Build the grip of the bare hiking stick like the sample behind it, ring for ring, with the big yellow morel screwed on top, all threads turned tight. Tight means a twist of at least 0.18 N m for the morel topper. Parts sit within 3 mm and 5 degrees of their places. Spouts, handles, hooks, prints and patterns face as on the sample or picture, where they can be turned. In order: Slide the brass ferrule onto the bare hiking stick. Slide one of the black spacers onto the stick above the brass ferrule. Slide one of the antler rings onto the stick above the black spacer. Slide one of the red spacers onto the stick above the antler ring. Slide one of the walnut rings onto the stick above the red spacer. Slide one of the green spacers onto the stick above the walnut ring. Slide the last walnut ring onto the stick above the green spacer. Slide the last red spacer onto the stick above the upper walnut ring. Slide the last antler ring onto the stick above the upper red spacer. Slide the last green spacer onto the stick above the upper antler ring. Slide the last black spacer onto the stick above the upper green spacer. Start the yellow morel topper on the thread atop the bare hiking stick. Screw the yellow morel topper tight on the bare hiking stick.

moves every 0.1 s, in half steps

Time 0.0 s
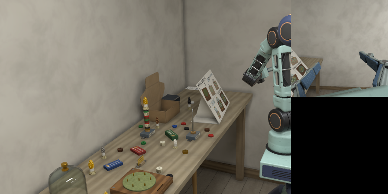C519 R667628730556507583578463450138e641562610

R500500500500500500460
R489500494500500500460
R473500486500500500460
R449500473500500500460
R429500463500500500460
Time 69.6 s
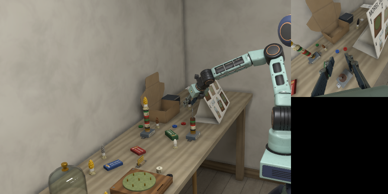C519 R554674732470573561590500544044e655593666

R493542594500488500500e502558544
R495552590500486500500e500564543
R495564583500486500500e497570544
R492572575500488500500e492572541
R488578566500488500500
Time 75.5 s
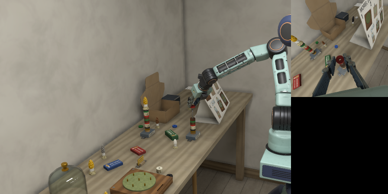C519 R557669715476574563593500536031e655584657

R500512500e500508509
R500512500e500510509
R500512500e498506508
R500508500
hold
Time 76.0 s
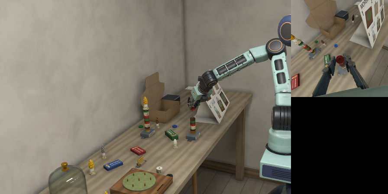C519 R558672715476574563593500536031e655586659

hold
hold
R500518500
R500538500
R500554500
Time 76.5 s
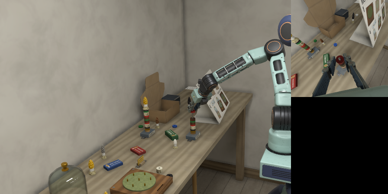C519 R557677715476574563593500536031e654587660

R500558500e490528528
R501550498e491528525
R502532501500500500513e494518515
R501514498
hold
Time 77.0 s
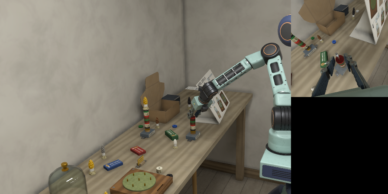C519 R558687715476574563593500536043e651592665

hold
hold
hold
R505488487500500500515
R507476470
R504468446500498500500
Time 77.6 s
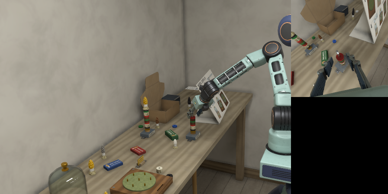C519 R559683710475574563593500536058e652590663

R495468427500494500500e506468467
R480480415498486499500e497476476
R463496408499478497500e484486487
R449510408499474497500e474496498
R444516405496470498500e468504506
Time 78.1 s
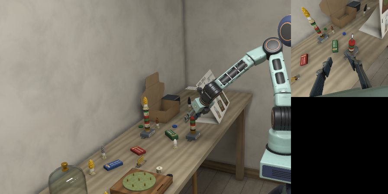C519 R550681686466574557585499552059e650584657

R443518407496466498500e468508510
R444518409498464499500e467512512
R442520408498464499500e463514514
R442518408496464498500e460516515
R440518407497462496500e457518513
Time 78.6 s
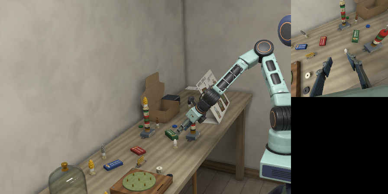C519 R536686663452576544566499575059e639587660

R441516410497462496500e455520512
R441516410496464498500e451520511
R440516412496464498500e447522510
R440520412498466499500e441526509
R442524413498468499500e436530505
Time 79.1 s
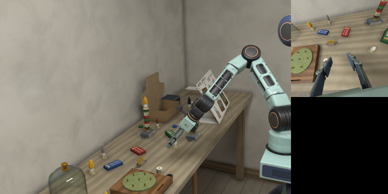C519 R517691636442578523535499594059e624593663

R440528416498470499500e433534503
R442534422498474499500e430538504
R452540441497480501500
R463542463497486501500
R478534482
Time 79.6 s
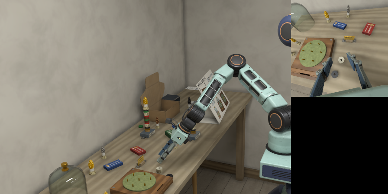C519 R504701620439579510516500599059e606603663

R489524494
R496510500
hold
R500500500
hold
R500502500500500500490
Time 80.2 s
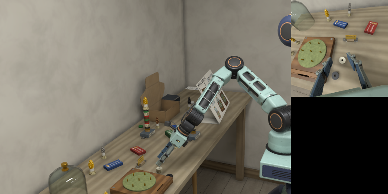C519 R503704620439579510516500599059e604606664

R498516504
R497532505
R496546507e485538515
R496550507e483544516
R496542503e485536510
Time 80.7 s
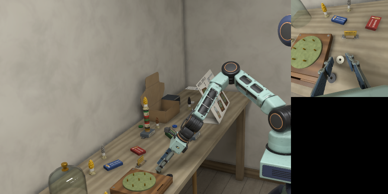C519 R503714622439579510516500599049e601613666

R497528501e488524505
R500514500e495512502
Re499504502
R500500500
R499498502500500500470
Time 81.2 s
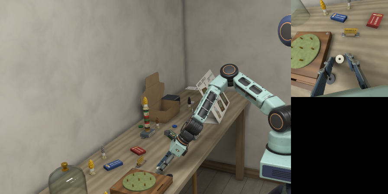C519 R502717621439579510516500599049e599616667

hold
hold
R500500500
hold
hold
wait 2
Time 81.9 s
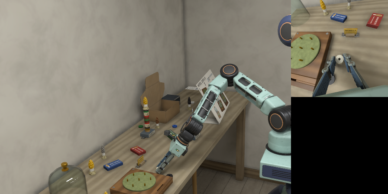C519 R502717622439579510516500599031e599616667

R504482502
R509462509
R523446526500504500500e544452498
R536440544500510500500e561446500
R545442565500516500500e572444502
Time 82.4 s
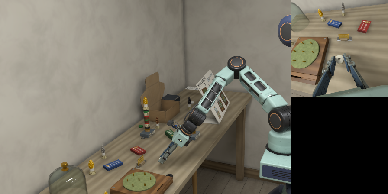C519 R508704629440579513521500598031e608606666

R552448577501520498500e577446500
R554454583501524498500e577454495
R553456584500526500500e575456490
R554456585500528500500e574456485
R553454584501528498500e568458479
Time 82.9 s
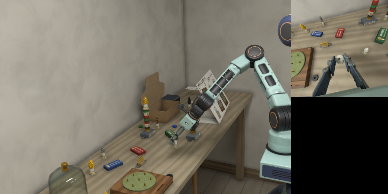C519 R523692651444579526543500590031e629593665

R552454586501530498500e562462476
R549454587500530500500e556468475
R545458591500532500500e548474478
R539460593500532500500e537480481
R537460597501532498500e533486486
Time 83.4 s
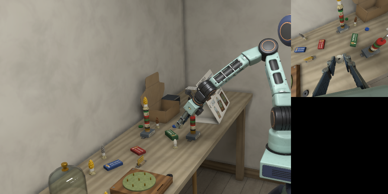C519 R535680676454579541567501574031e644585659

R537462597503530499500e526490489
R536464598502528501500e523494490
R538464599502528501500e522496493
R539462597500526500500e518498496
R540462596501526498500e516500499
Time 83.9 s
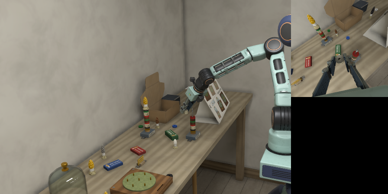C519 R545671700465579550582501557031e651584657

R538466590503522499500e512504502
R536472582502518501500e511506506
R528482567502512501500e510506507
R521490550500508500500e507508508
R512498529
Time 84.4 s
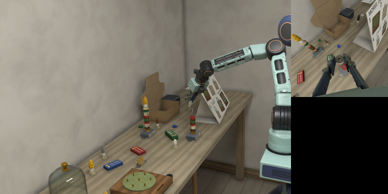C519 R554664720473579555590500544031e654586659

R506502514
R502504505503500499500
hold
hold
hold
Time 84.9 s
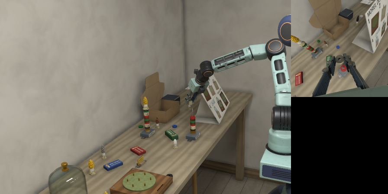C519 R554665722474579556590500543031e654586659

R506500489
R509504478
R512508473
R513512475
R509512482
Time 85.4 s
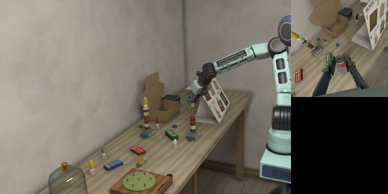C519 R557667716473579556590500543031e656584656

R503512490
R501512498
R500512500
R500512500
R500514500
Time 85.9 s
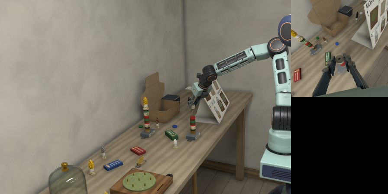C519 R557670716474579556590500543031e656584656

hold
hold
hold
R500516500e502510510
R500532500
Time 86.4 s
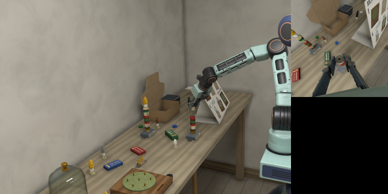C519 R557673716474579555590500543031e656585658

R500544500
R500548500
R500542500
R500526500500500500513
R500510500
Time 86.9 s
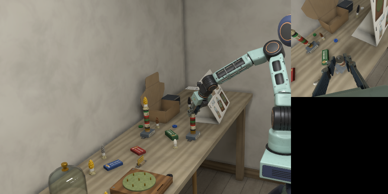C519 R557683716474579556590500543038e653588661

R500504500
hold
hold
hold
R506486485e511494492
R510472472e518480478
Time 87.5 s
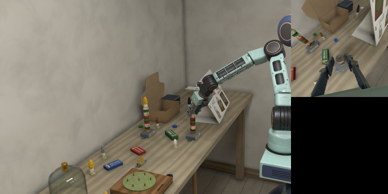C519 R558681714473579555590500543044e654588661

R508462455500498500500
R496460448500496500500
R473470452498492499500
R448486461498488499500
R418498466498482499500e456516527
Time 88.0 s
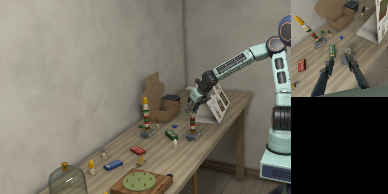C519 R551674702470579553587500550044e653582655

R403504465498478499500e445528536
R393508462500474500500e438532535
R393508462500474500500e436534532
R399508465500476500500e436534527
R407510467499480502500
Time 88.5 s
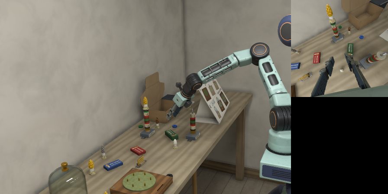C519 R522676692460580544573499568044e636591664

R428508473499486502500
R452504479500490500500
R474502489
hold
hold
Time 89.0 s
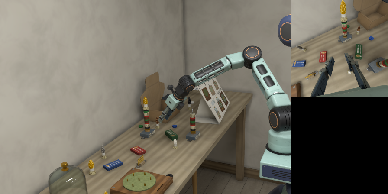C519 R513677688457580542569499572044e627594665

hold
hold
B501498500
B502495500
B503491500
B504488500
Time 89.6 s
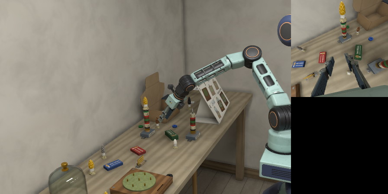C519 R514677690457580542569499572044e627594667

B506484501
B507481501
B508478501
B509475500
B510472501
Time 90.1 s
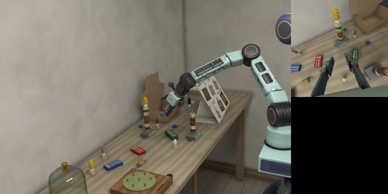C519 R515677701457580542569499572044e629594678

B511470501
B512469501
B512467501
B513464501
B513463501
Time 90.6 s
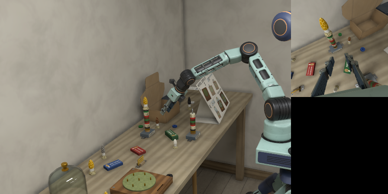C519 R518677719457580542569499573044e632594697

B514462501
B514461501
B514461501
B514461501
B514461501
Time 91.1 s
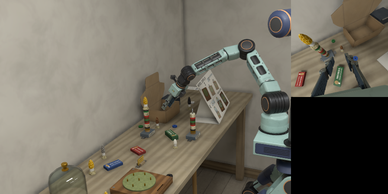C519 R521677741457580541569499573044e635594719

B514463501
B513464501
B513465501
B512466501
B511468501
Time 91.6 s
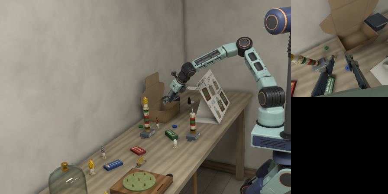C519 R524677761456580541568500573044e638594740

B511470501
B510474501
B509477501
B508479500
B506481500
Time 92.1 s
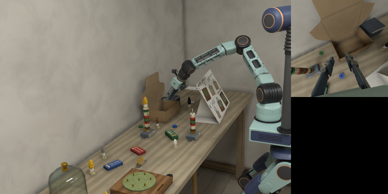C519 R526677776456580541568500573044e640594755

B505485500
B504488501
B503492500
hold
hold
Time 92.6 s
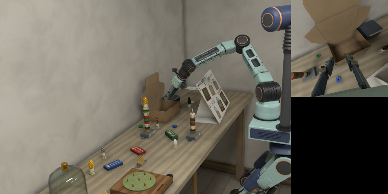C519 R527677782456580541568500573044e641594760

hold
R485508494500498500500
R467518489500496500500
R443530480500490500500
R429536475500486500500
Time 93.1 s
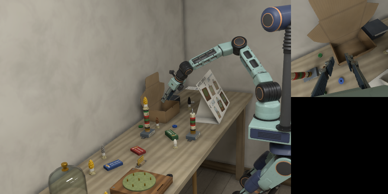C519 R520681779455580539565499576044e635598761

R417542468500484500500e432552511
R411546467500480500500
R409548466500478500500
R409546466499478502500
R413544468499480502500e434564491
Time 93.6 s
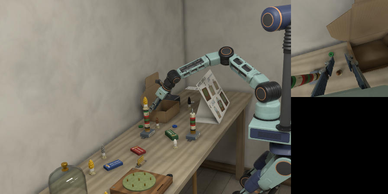C519 R496693770449581530550499586044e615613761

R417546473499484502500e436566488
R432546479499486502500
R454542488502490501500
R473534499
R486524501
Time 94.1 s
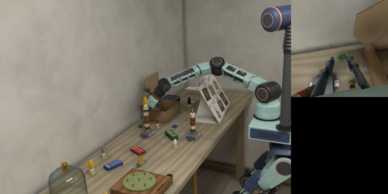C519 R480705765447581524541499591044e602626758

R496512503499500502500
hold
hold
hold
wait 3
R499498502
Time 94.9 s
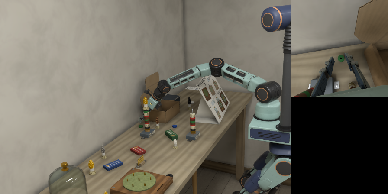C519 R480706766446581524541500591044e602627758

hold
hold
hold
R496514503500506500500
R491528504500510500500
R488540505500512500500e475524487
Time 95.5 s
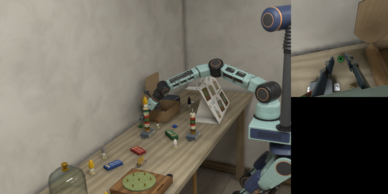C519 R479709766447581526544500590044e600629757

R490542506500510500500e478530490
R491534504500506500500e485528494
R496524503e490518497
R499512502
R500504500
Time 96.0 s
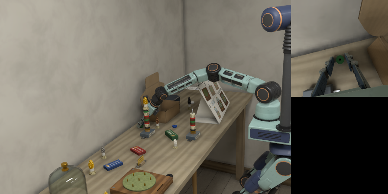C519 R477717767449581528549500587044e596634755

hold
R500500500500500500475
R500500500
hold
hold
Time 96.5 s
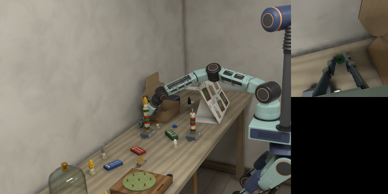C519 R477717767449581528549500587031e596634755

hold
hold
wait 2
R504484497
R509462496
R521440491
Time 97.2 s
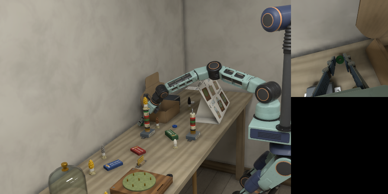C519 R478712767448581528549500587030e598631756

R535426487
R550420480e547434514
R563422473e554432514
R570430468501506498500e553428504
R576434462501514498500e548424492
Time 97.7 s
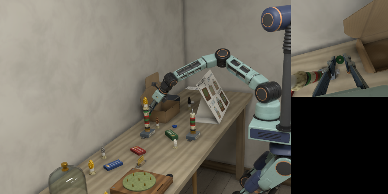C519 R494691760449580531551500586030e610613758

R577440456499522497500e542426482
R578444454498526499500e536430472
R577448451499528497500e533434465
R581450449499530497500e528436461
R581452449499530497500e526438457
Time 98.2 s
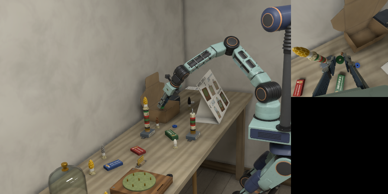C519 R513678748457581540569500573030e621594751

R579452448501530498500e525442454
R581452449501530498500e526446453
R583454448499530497500e529450452
R585462449498528499500e530454453
R586472447498526499500e534458455
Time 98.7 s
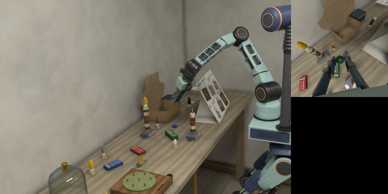C519 R537665732470580551586501550030e630579738

R583484448499520497500e534464459
R576494453499512497500e534472466
R560502462e529480477
R544508474e518488487
R524510486e507496495
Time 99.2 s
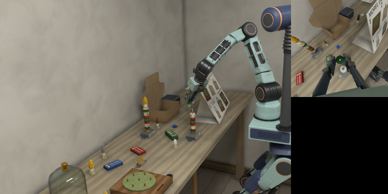C519 R554665722474581553590500544030e638572730

R511510492e499500497
Re497500501
R501502498500500500500
hold
hold
hold
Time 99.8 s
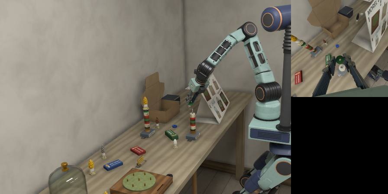C519 R555666722474581553590500544030e638571730

R504502489
R507504479
R508506473
R509510475
R507512483
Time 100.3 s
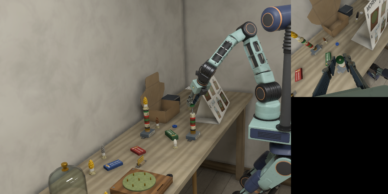C519 R556667717474581553590500544030e637571727

R503510490
R500510496
R501510498
R500512500
R500512500
